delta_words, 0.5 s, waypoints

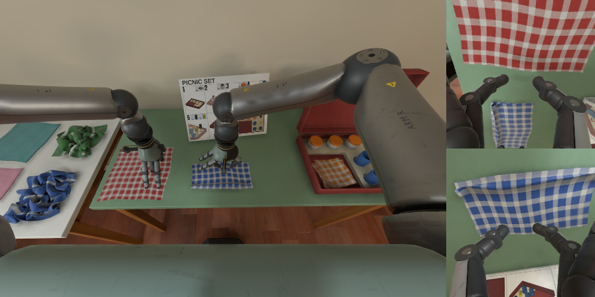R 10 584 329, 0 100 1, -100 0 1, 35, tips 0 -27 145, 23 103 129, 0 25 146, -23 103 129. L -266 586 336, -1 100 -1, -1 1 100, 35, tips 0 27 145, 23 -102 129, 0 -25 147, -23 -102 129. Base. Head 0 54. Camera 668, 0 81 58, 100 0 0

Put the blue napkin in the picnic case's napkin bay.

R left 19 down 63 near 6 ccw 3 open 1t500499500i500500500m500501500r500500500 L right 0 open 1t500500500i500500500m500500500r500500500 B500500500
